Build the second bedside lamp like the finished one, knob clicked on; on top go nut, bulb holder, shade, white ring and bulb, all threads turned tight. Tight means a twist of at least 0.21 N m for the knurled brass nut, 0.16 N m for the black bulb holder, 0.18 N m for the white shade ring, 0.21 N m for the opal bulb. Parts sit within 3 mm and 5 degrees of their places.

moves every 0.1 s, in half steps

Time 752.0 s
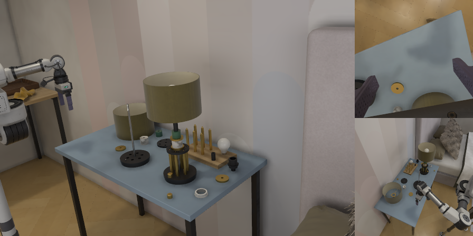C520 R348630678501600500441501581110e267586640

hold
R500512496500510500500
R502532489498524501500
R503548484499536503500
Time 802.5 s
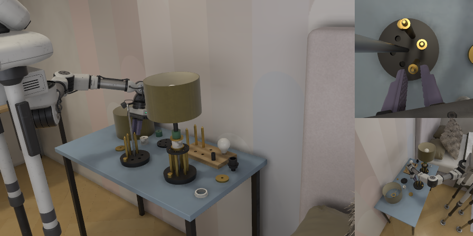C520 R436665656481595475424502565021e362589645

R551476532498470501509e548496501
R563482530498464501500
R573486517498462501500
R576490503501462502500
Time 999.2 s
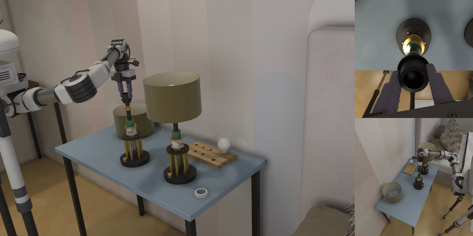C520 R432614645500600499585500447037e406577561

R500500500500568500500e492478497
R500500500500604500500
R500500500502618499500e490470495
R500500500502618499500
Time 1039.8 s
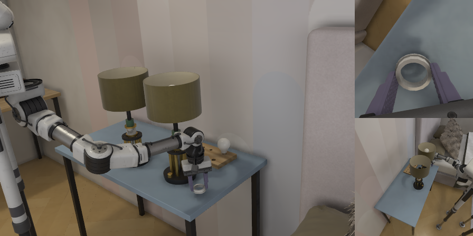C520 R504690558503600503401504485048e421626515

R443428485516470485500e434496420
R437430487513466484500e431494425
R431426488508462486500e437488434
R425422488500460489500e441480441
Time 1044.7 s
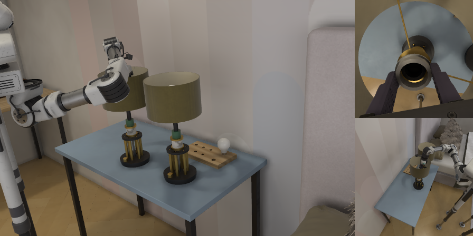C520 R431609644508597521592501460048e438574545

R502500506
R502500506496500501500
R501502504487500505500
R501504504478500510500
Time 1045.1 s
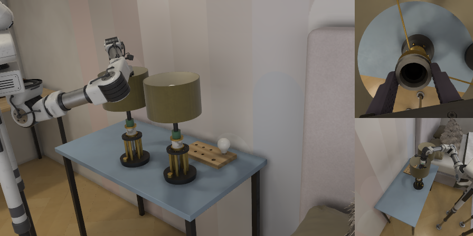C520 R432609645507598517592501460048e439573548

R501504504473500512500
R501506504474500510500e501480549
R501506502483500506500
R500508500
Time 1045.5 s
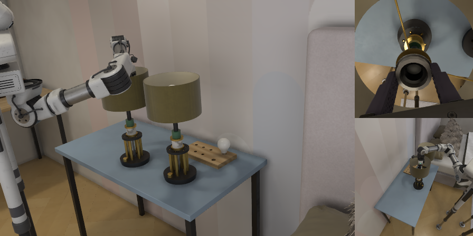C520 R432610645499600500592501460048e439570557

hold
hold
hold
R500504500504500499500
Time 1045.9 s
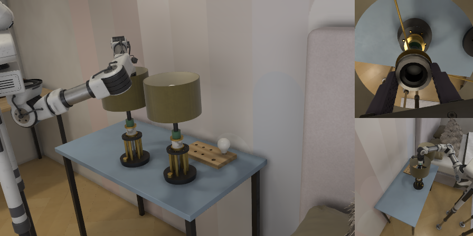C520 R432611645499600500592501460048e439570557

R500510500506500498500
R502516499506500498500
R502518499
R500512500
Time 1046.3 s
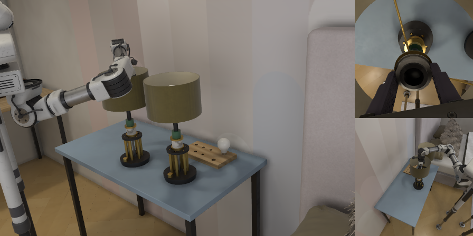C520 R432614645500600503592501460048e440572555

hold
hold
R502506499500516500505e497492499
R502506499500532500500
R500504500500540500500
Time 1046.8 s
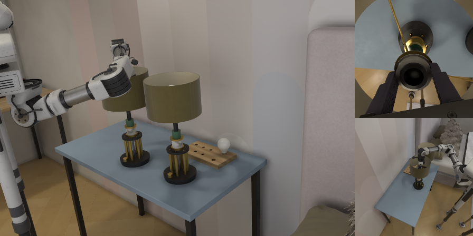C520 R432614645500600504587501451048e439571555

R500504500500542500500
R500504500500542500500e495484498
R500504500500542500500
R500504500501542502500
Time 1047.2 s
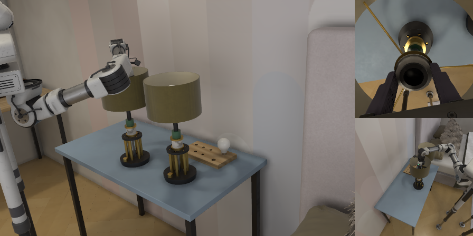C520 R432614645502600504570501428048e439568554

R500504500499542503500e496484500
R500502500499542503500
R500502500500538500500
R500502500500526500500
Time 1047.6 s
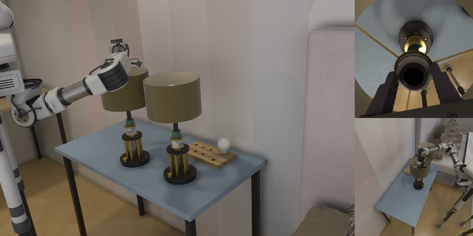C520 R432614645502600503547501412048e438566554

hold
hold
hold
R500502500500500500511
hold
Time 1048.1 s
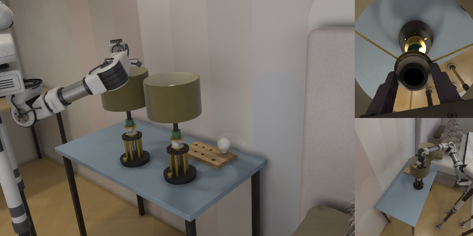C520 R432614645503600503543501410048e438565554

hold
hold
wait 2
R502500499498500501500
R503498501495500504500
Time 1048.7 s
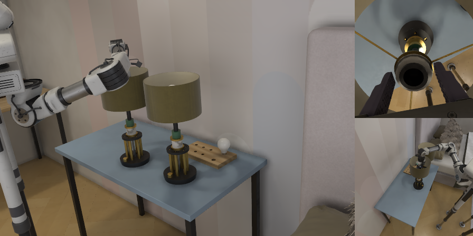C520 R432614645502600502543501410059e438565554

R503498501495478504500
R500498500496442501500e505514509
R500500500497412499500
R500500500499402498500e508526505
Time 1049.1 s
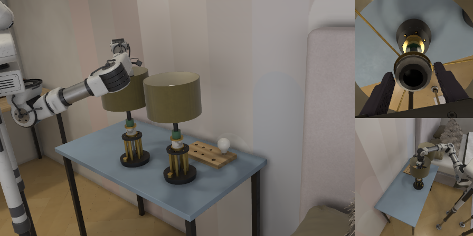C520 R432614645501600500571499429059e439568556

R500500500500400500500
R500500500500400500500e508526503
R500500500500420500500
R500500500499458498500
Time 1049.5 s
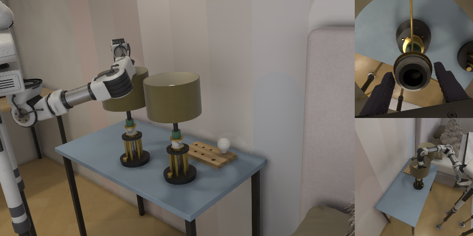C520 R432614645500600500599500487059e440574557

hold
hold
R500500500500500500495
hold
hold
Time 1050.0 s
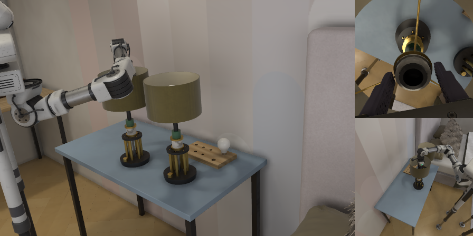C520 R432614645501600500600499493058e441574557

hold
R500500500500502500495
hold
R502500499500500500495
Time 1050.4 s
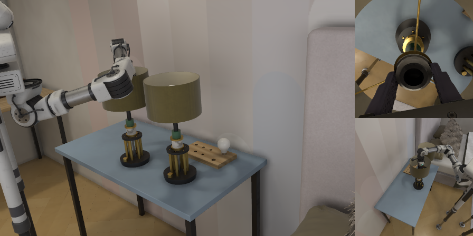C520 R432614645501600500600499492049e441574557

hold
R503500501500500500495
hold
R503500501500526500500
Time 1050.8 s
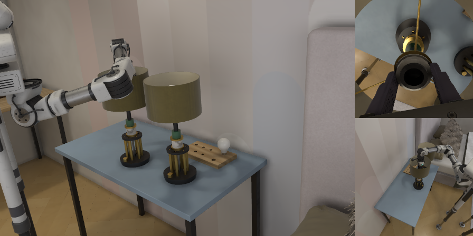C520 R432614645501600500600499491048e441574558

R502500499501570502500e493478494
R502502499501604502500
R503500501501618502500e488462492
R503500501500620500500
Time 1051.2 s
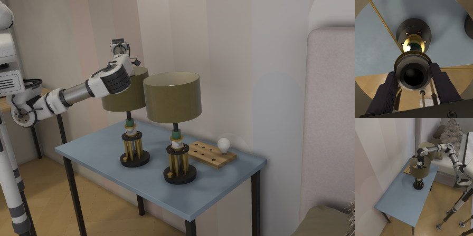C520 R432614645500600500571499429048e439569557

R503500501500622500500e486460492
R503502501502622499500
R503502501502622499500e495488493
R503502501503620501500
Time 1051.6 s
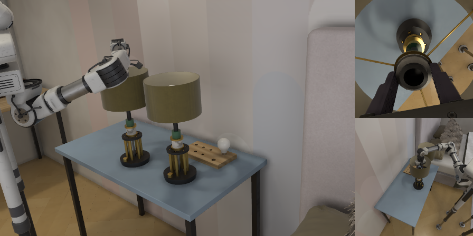C520 R432614645501600499495499400048e437563556

R503502501503620501500e502504499
R502502499503620501500
R502500499503622501500e499500498
R502500499502622499500e501504497
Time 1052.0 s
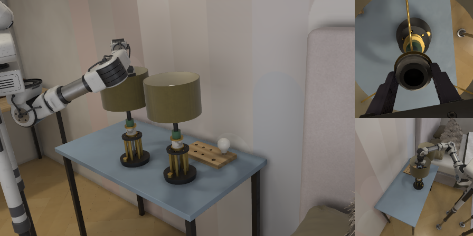C520 R432614645500600499423499436048e437563556

R502502499502620499500
R502502499502620499500e501504497
R502502499502620499500
R502500499500620500500e500502500
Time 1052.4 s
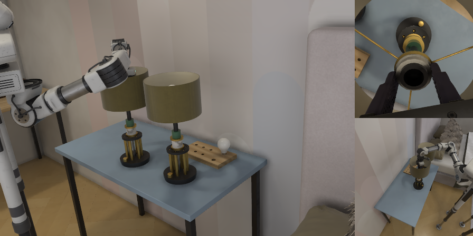C520 R432614645500600500401500514048e437563556

R502500499500620500500e499498498
R502502499500620500500e500500500
R502502499500618500500e499500498
R500502500500618500500
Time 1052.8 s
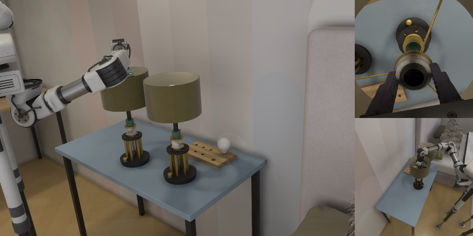C520 R432614645500600500443500582048e437563556

R500502500500620500500e502504499
R500502500502620499500
R500500500502620499500e506514500
R500502500500620500500
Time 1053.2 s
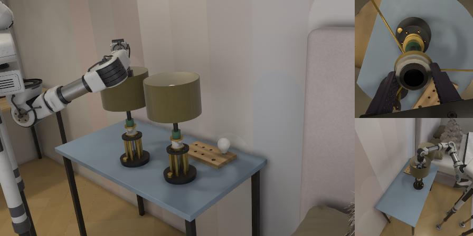C520 R432614645501600499523500597048e437563556

R500502500503620501500e502508499
R500502500503618501500e499498496
R500502500503618501500
R501502502502594499500
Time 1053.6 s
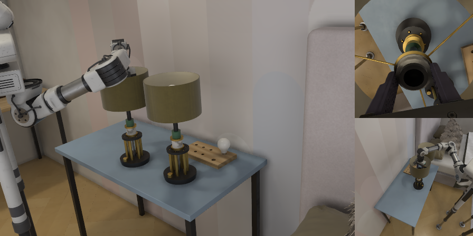C520 R432614645500600500587500550048e437562555

R501500502500552500500
hold
hold
hold
R501500502502498499511
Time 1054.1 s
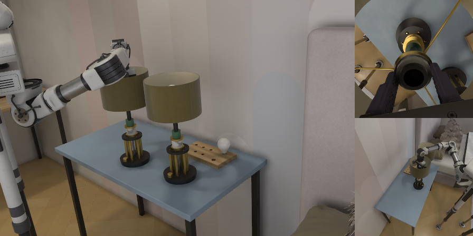C520 R432614645500600499593500537048e436560555

hold
hold
R501500502500500500500
hold
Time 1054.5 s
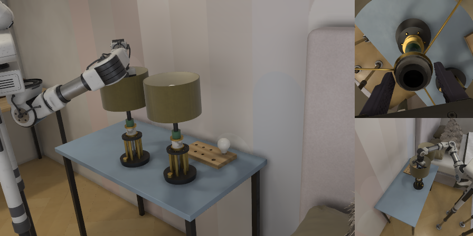C520 R432614645500600500593500538059e436560555

hold
R499500498500476500500
R500500500500432500500e508522499
R500500500500396500500
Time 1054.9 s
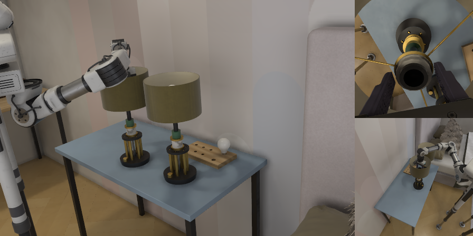C520 R432614645500600500578500563059e437562555

R500500500499384498500e513536506
R500500500499382498500
R502500499499382498500e511534507
R502500499500382500500
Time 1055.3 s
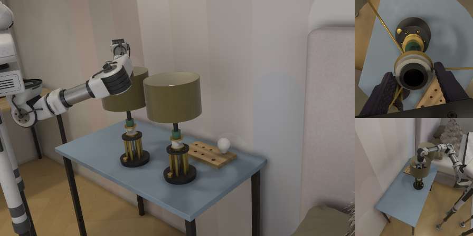C520 R432614645501600500507500600059e439570557

R500500500500382500500e508526503
R500502500499382498500e500500500
R500500500499382498500e499496503
R500500500497382499500e500498504
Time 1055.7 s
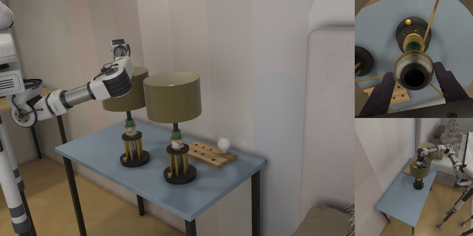C520 R432614645500600500431500573059e440572557

R500500500498382501500e498494501
R500500500499382498500
R500500500499382498500e502504499
R500500500500382500500e499496498
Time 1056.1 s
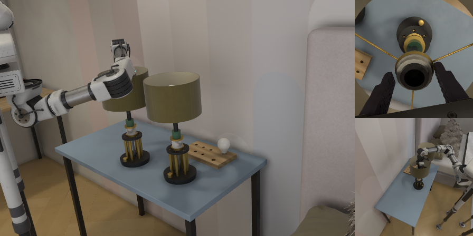C520 R432614645500600500400500499059e440573557

R500500500498382501500e500500500
R500500500499382498500e499496496
R500500500499382498500e499496498
R500500500499382498500e501502502
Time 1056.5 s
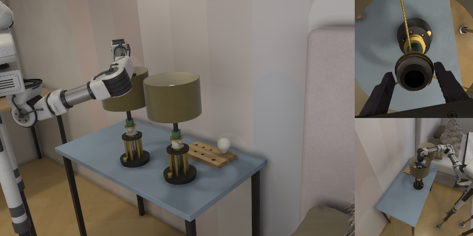C520 R432614645500600500432500426059e440572557

R500500500500382500500e498496501
R500500500500382500500e499498498
R500500500499382498500e503508501
R498500501499382498500e500498500
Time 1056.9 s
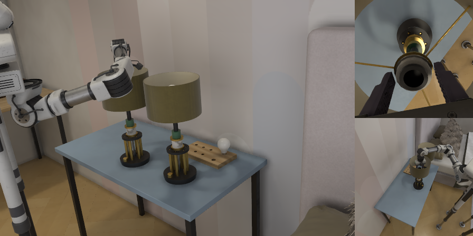C520 R432614645501600500508500400059e440573557

R500500500499382498500e500500500
R500500500499382498500e499498498
R500500500500382500500e499496496
R500500500498382501500e501502502
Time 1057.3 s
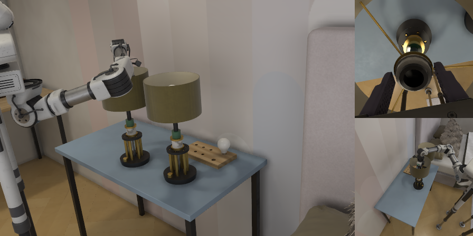C520 R432614645500600500578500438059e440572557

R502500499499382498500
R500500500499406498500e507526506
R500502500500450500500
hold
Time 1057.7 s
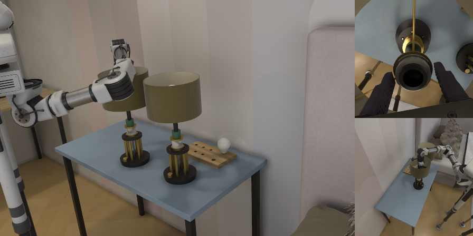C520 R432614645500600500599500486059e441576558

hold
R500500500500500500495
hold
hold
hold
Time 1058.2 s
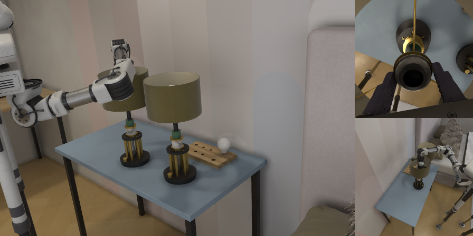C520 R432614645500600500599500487054e441576558

R500500500500500500495
hold
R502500499500500500495
hold
R502500499500500500495
hold
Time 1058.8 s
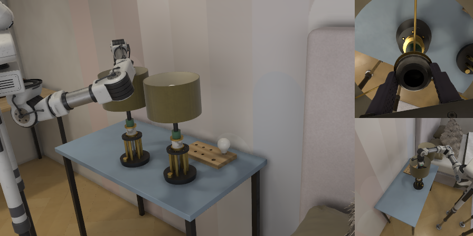C520 R432614645500600500599500487048e441576558

R502500499500526500500
R502500499500570500500e494478496
R502500499500604500500
R502500499500618500500e490462495
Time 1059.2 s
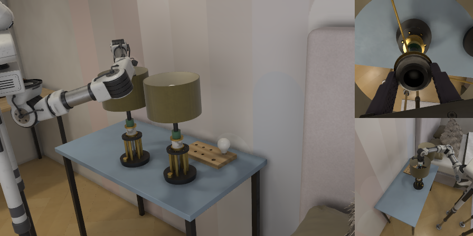C520 R432614645501600500586500449048e440573557

R502500499501620502500
R502500499501620502500e488460490
R502500499501620502500
R500500500501620502500e485458493
